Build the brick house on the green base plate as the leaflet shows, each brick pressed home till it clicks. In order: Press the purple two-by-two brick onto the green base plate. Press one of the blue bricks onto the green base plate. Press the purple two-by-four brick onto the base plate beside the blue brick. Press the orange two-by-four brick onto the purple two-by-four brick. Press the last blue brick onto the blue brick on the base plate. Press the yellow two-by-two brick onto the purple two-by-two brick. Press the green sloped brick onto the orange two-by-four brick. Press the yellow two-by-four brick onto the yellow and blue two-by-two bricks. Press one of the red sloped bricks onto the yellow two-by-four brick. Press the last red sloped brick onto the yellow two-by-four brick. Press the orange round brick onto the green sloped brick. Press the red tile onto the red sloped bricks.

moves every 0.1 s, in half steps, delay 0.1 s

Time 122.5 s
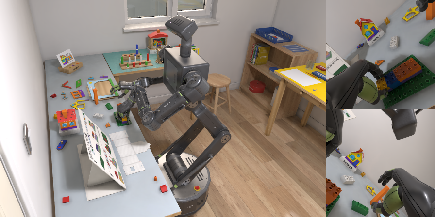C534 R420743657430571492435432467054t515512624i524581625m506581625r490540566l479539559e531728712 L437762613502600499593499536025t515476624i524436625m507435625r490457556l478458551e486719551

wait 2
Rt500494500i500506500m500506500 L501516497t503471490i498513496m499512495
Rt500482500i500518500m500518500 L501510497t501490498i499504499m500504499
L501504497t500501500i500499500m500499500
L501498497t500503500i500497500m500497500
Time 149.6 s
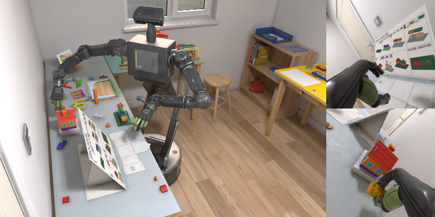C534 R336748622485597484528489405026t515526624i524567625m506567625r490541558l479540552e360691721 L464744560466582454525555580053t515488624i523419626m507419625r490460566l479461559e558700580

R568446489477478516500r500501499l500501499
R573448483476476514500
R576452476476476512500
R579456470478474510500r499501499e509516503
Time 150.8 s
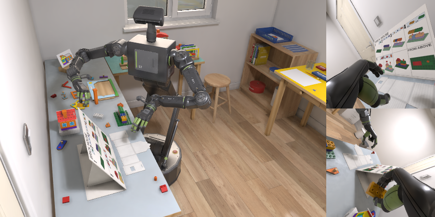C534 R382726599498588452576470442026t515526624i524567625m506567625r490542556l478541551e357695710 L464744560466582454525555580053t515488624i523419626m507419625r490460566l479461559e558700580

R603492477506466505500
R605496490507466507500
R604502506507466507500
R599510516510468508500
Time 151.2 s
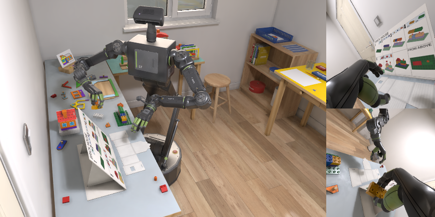C534 R407726595506591458591478465026t515526624i524567625m506567625r490542556l478541551e358707689 L464744560466582454525555580053t515488624i523419626m507419625r490460566l479461559e558700580

R589516523515468507500
R577520530517468507500
R566522532517468510500
R558524535517468510500
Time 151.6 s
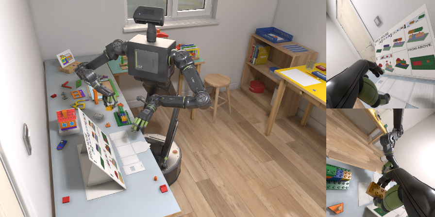C534 R423730600509595469597485483026t515526624i524567625m506567625r490542556l478541551e361710680 L464744560466582454525555580053t515488624i523419626m507419625r490460566l479461559e558700580

R550526536517468510500
R540528536517468510500
R534528535515470511500
R530530533515468511500
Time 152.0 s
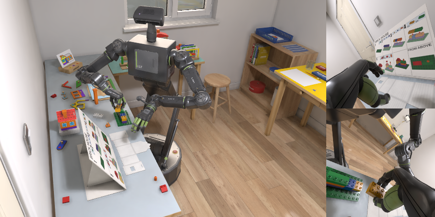C534 R433737609506599484600495508026t515526624i524567625m506567625r490542556l478541551e365713668 L464744560466582454525555580053t515488624i523419626m507419625r490460566l479461559e558700580

R526536531514468510500
R520540525516470509500
R516548523516472509500
R511546516512480506500
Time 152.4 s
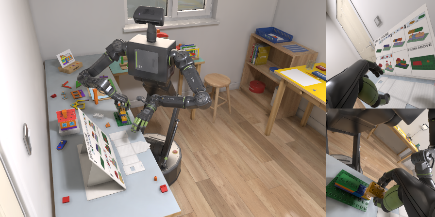C534 R438746615501600497595500531026t515526624i524567625m506567625r490542556l478541551e370716661 L464744560466582454525555580053t515488624i523419626m507419625r490460566l479461559e558700580

R507536510507490503500
R503522505
hold
R499500503
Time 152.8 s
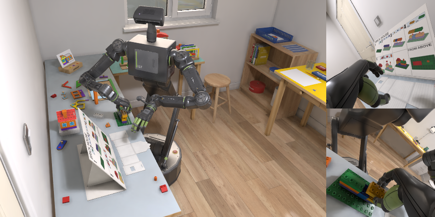C534 R438752616500600500594500535026t515526624i524567625m506567625r490542556l478541551e372718661 L464744560466582454525555580053t515488624i523419626m507419625r490460566l479461559e558700580

hold
hold
R499500503
R498502504
R496502505
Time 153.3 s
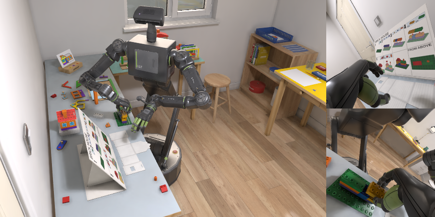C534 R438752616500600500594500535026t515526624i524567625m506567625r490542556l478541551e372718662 L464744560466582454525555580053t515488624i523419626m507419625r490460566l479461559e558700580

R497500507499500498500
R497500507
R497502507
R497502507498502501500
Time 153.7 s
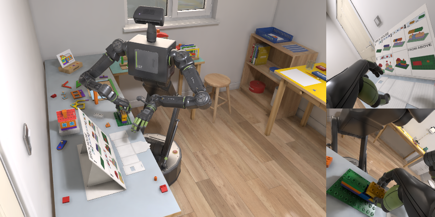C534 R438753617501600500594499535026t515526624i524567625m506567625r490542556l478541551e371718663 L464744560466582454525555580053t515488624i523419626m507419625r490460566l479461559e558700580

R497502507
R496502505499500498500
R498502504499500498500
R499502503
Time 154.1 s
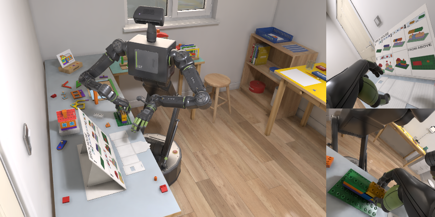C534 R437754618501600499594499534026t515526624i524567625m506567625r490542556l478541551e370718665 L464744560466582454525555580053t515488624i523419626m507419625r490460566l479461559e558700580

R501502502
R501504502
R501504502
R499504503
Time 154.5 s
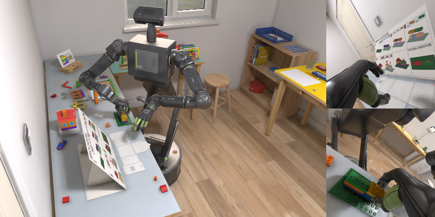C534 R437754618501600499594500534026t515526624i524567625m506567625r490542556l478541551e370718665 L464744560466582454525555580053t515488624i523419626m507419625r490460566l479461559e558700580

R499504503
hold
hold
R498508501t503528490i498486496m499486494r500501500
R499512503t504534487i498483495m499483493
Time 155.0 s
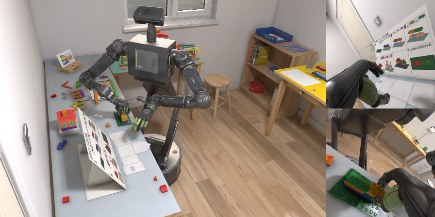C534 R437755618501600498594499534026t515526624i524567625m506567625r490542556l478541551e370718666 L464744560466582454525555580053t515488624i523419626m507419625r490460566l479461559e558700580

R499514503t504535486i498482494
R499518503
R499520503
R499524503
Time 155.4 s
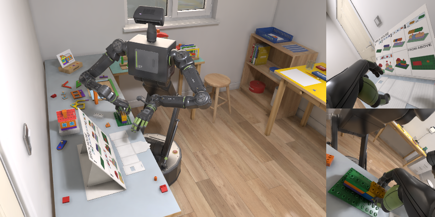C534 R437755618501600498594499534025t515526624i524566625m506567624r490543556l478541551e370719666 L464744560466582454525555580053t515488624i523419626m507419625r490460566l479461559e558700580

R499526503
R498526501
hold
hold
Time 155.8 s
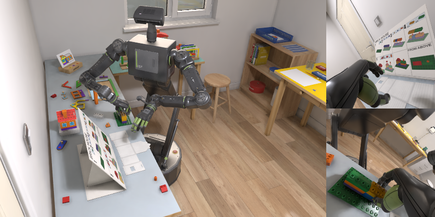C534 R437756618502600498594499534025t515526624i524566624m506566624r490543556l478541551e371719666 L464744561465582454525555580053t515488624i523419626m507419625r490460566l479461559e558700580

R498518501t503528491i498487497m500488496
R498512501t501510498i499496499m500496499
R498504501t500499500i500501500m500501500
R498496501t500497500i500503500m499503500
R498476501501502502500t500495500i500504500m500504500
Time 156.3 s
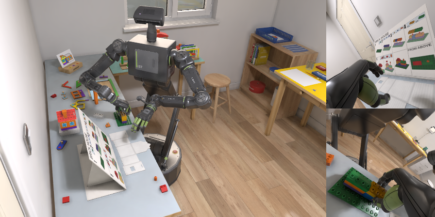C534 R437756618501600498594499534029t515524624i524568625m506568624r490543556l478541551e371719666 L464744560466582454525555580053t515488624i523419626m507419625r490460566l479461559e558700580

R497454499499506503500t500486500i500514501m500514501r500499502l500499501
R495432493496516508500t500489500i500512500m500512501r500498506l501498505
R492422489495526513500i500507500m500507501r500499505l500499504
R490428485496532515500t500499500
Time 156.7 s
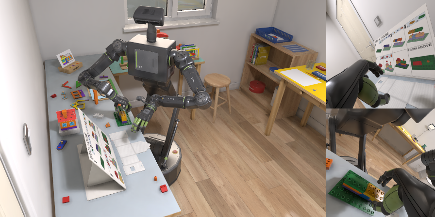C534 R436748617498600497596502528052t515513624i524580625m506580625r490541559l478540553e369716664 L464744560466582454525555580053t515488624i523419626m507419625r490460566l479461559e558700580

R489438484496534515500r500500502l500500502
R485448481494534516500r500500502
R482454481494532516500r500500502
R483464483495532518500r500500502l501500502
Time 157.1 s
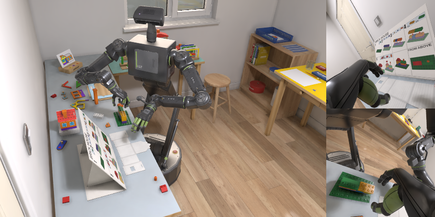C534 R432733613484599496599516501054t515512624i524581625m506581625r490541563l478540557e366709658 L464744560466582454525555580053t515488624i523419626m507419625r490460566l479461559e558700580

R485474486497530517500
R493486493498518511500
Rr500499501l500500501
hold
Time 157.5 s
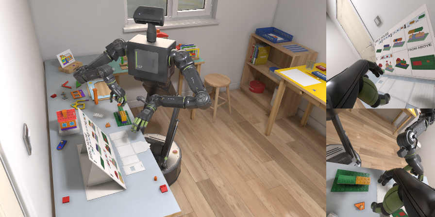C534 R429729610474597497595525484054t515512624i524581625m506581625r490541565l479540559e366706655 L464744560466582454525555580053t515488624i523419626m507419625r490460566l479461559e558700580

R499498503500500500500
B500500499
B500500493
B500500480
B499499465
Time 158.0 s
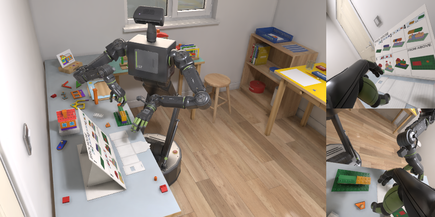C534 R428728611474596498595526483054t515512624i524581625m506581625r490540566l478540559e365706658 L462744561465582455526555579053t515488624i523419626m507419625r490460566l479461559e555700578

B498499452
R499500503 B498498443
B498498434
B498498428
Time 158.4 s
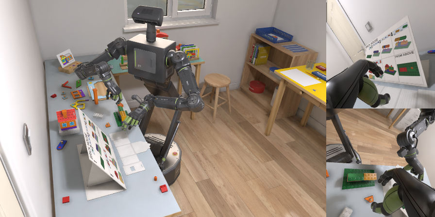C534 R419729621474596502591526469054t515512624i524581625m506581625r490540566l478540559e364706679 L445744566458582461538555574053t515488624i523419626m507419625r490460566l479461559e538700569

B498499425
B498499427
B498498431
B499498437
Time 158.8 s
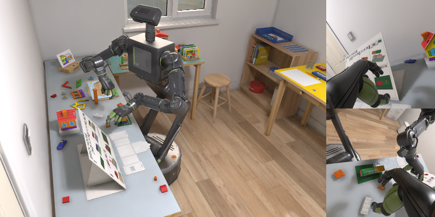C534 R409729635475597507584525451054t515512624i524581625m506581625r490540566l478540559e366706700 L424744576452582469552555566053t515488624i523419626m507419625r490460566l479461559e519700561

B499499446
B499499457
B499499470
B500500485
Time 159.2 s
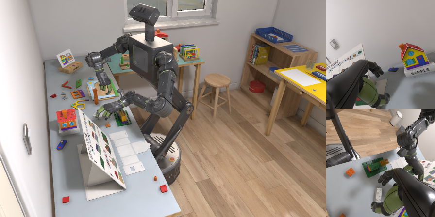C534 R402729650476597511574525437054t515512624i524581625m506581625r490540566l478540559e372706722 L406744589447582478563555555053t515488624i523419626m507419625r490460566l479461559e496700558

hold
hold
hold
hold
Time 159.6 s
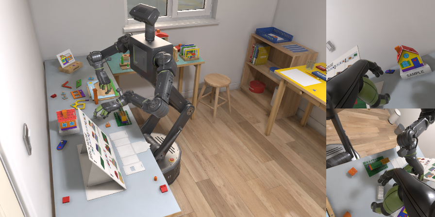C534 R402729651476596512573525436054t515512624i524581625m506581625r490540566l478540559e372706722 L405744590447582479563555554053t515488624i523419626m507419625r490460566l479461559e495700557

hold
R488500501493504500500
R472502498487510499500
R450506498481518501500
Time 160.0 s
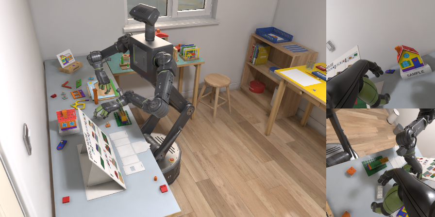C534 R400729650477597509572523434054t515512624i524581625m506581625r490540566l478540559e372706724 L405744590447582479563555554053t515488624i523419626m507419625r490460566l479461559e496700557

R429508496477524502500
R413510494474526501500
R402512492473526504500
R399514495475526505500
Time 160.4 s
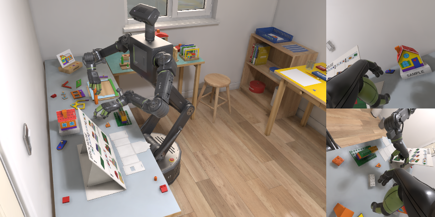C534 R384731649477597496559511420054t515512624i524581625m506581625r490540566l478540559e374706736 L405744590447582479563555554053t515488624i523419626m507419625r490460566l479461559e496700557

R397514496476528507500
R401514498475526510500
R406516502475526513500
R410516507477526516500
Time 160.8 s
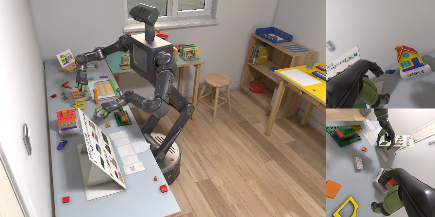C534 R359735647468593483539496408054t515512624i524581625m506581625r490540566l478540559e379707748 L405744590447582479563555554053t515488624i523419626m507419625r490460566l479461559e496700557

R412518510478526518500
R413518514483526517500
R411520523486530515500
R410520531491532508500
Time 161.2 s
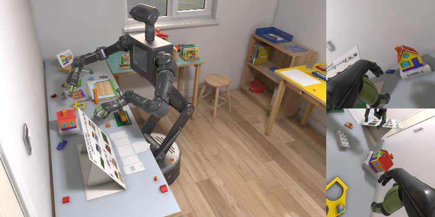C534 R341739650455587478523488403054t515512624i524581625m506581625r490540566l478540559e382708752 L405744590447582479563555554053t515488624i523419626m507419625r490460566l479461559e496700557

R411518540498532501500
R417516545502532492500
R427514549503530483500
R431516555504530478500
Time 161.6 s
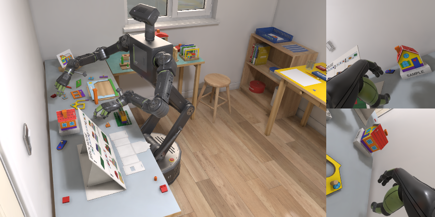C534 R320744661455589490497487401054t515512624i524581625m506581625r490540566l478540559e382708752 L405744590447582479563555554053t515488624i523419626m507419625r490460566l479461559e496700557

R433516561502530479500
R434516570502530479500
R438516575500530478500
R443524572500530478500
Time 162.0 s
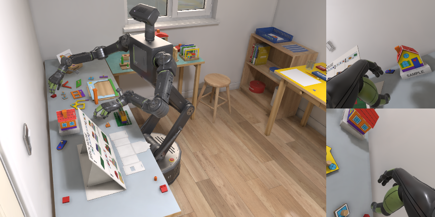C534 R306748676469595499473491404054t515512624i524581625m506581625r490540566l478540559e380706751 L405744590447582479563555554053t515488624i523419626m507419625r490460566l479461559e496700557

R448532568501530480500
R457536554504528481500
R470536538503522483500
R483530521502514489500
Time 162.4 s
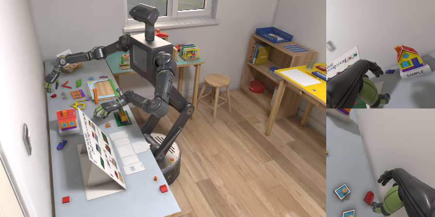C534 R297757688485599505453497412054t515512624i524581625m506581625r490540566l478540559e378706746 L405744590447582479563555554053t515488624i523419626m507419625r490460566l479461559e496700557

R494520512501506494500
R501510504502502499500
R501500502
hold
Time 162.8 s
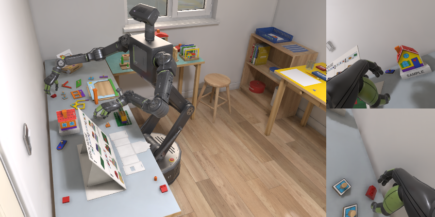C534 R296760690487599506451499413054t515512624i524581625m506581625r490540566l478540559e378707744 L405744590447582479563555554053t515488624i523419626m507419625r490460566l479461559e496700557

R502496499500500500500
hold
R503498498t500505500i500495500m500495500
R505506497
R504518495503500501500t500505500i500495500m500495500
R504524495t500504500i500495500m500495500
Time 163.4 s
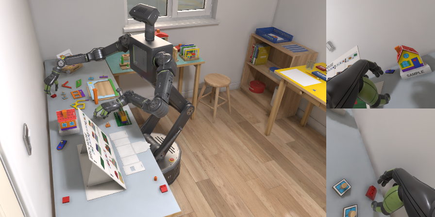C534 R296761689488599506451499413047t515516624i524577625m506577625r490540566l478540559e378707744 L405744590447582479563555554053t515488624i523419626m507419625r490460566l479461559e496700557

R502524496t500504500i500495500m500495500
R503518498t500504500i500495500m500495500
R503510498t500504500i500495500m500495500
Rt500504500i500495500m500495500
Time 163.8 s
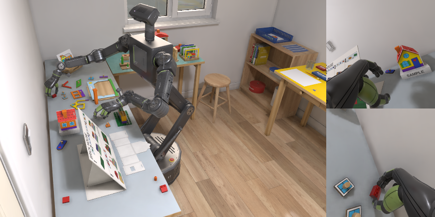C534 R296766688488599507450500413035t515521624i524570625m506570625r490540566l478540559e378709742 L405744590447582479563555554053t515488624i523419626m507419625r490460566l479461559e496700557

R503498501t500504500i500495500m500495500
Rt500501500i500495500m500495500
Rt500504499i499499499m500498499
Rt501513497i499496499m500496498r500500498l501500498
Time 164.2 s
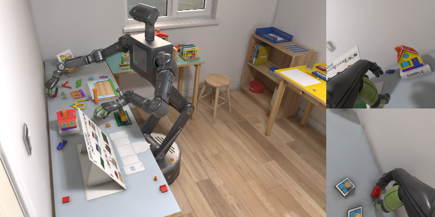C534 R296767688487599507451500413029t515522625i524566626m506566626r490540566l478540559e378709742 L405744590447582479563555554053t515488624i523419626m507419625r490460566l479461559e496700557

Rt501521495i499493498m500493497r500500497
Rt501521495i499491498m500491497r500500497l501500497
Ri499489497m499489496r500500497
R502494499r500500497l500500498
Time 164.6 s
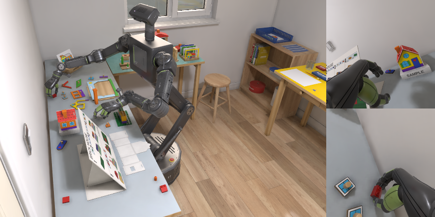C534 R296767689487599507451500413026t515525624i524566625m507566625r490540563l479540556e378709742 L405744590447582479563555554053t515488624i523419626m507419625r490460566l479461559e496700557

R503480498r500500497l500500498
R505460497499500503500r500501497l500501498
R516442489497500509500
R530436477494500516500t502520494m500490496r500501497l500501498
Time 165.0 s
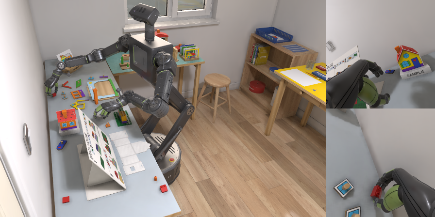C534 R296763688487599507450499413026t515525624i524566625m506566625r490540559l479540554e378708743 L405744590447582479563555554053t515488624i523419626m507419625r490460566l479461559e496700557

R549448459489498522500
R563464444485498525500
R572476435483498524500r500501499l500501498
R576478430481496525500
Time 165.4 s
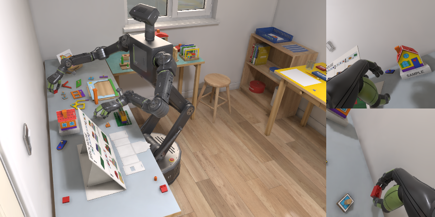C534 R305753680472596500452486413026t515525624i524566625m506566625r490541557l478541552e383708753 L405744590447582479563555554053t515488624i523419626m507419625r490460566l479461559e496700557

R580480430479496522500
R577480432476496522500r499501499
R577480432475496520500
R574480434474496515500
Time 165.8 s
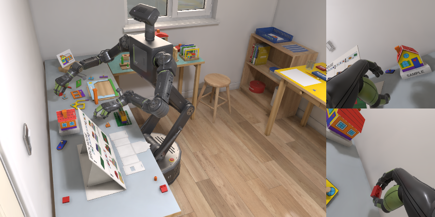C534 R321748664456588484459464416026t515525624i524566625m506566625r490542556l478542550e392717756 L405744590447582479563555554053t515488624i523419626m507419625r490460566l479461559e496700557

R567482439479496508500
R554484448486496500500
R539488461
R523492477498498497500
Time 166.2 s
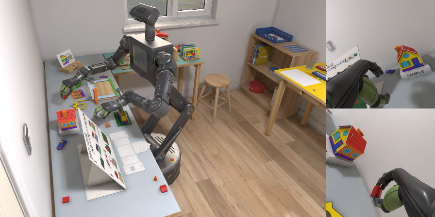C534 R334744650451582470464449422026t515525624i524566625m506566625r489543556l478542550e401728750 L405744590447582479563555554053t515488624i523419626m507419625r490460566l479461559e495700557

R513496491
hold
hold
hold
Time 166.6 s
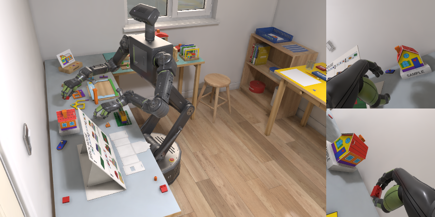C534 R337743647453582468464449422026t515525624i524566625m506566625r489543556l478542550e402730748 L405744590447582479563555554053t515488624i523419626m507419625r490460566l479461559e495700557

B499503500
B495510499
B488521497
R508492497 B482532495
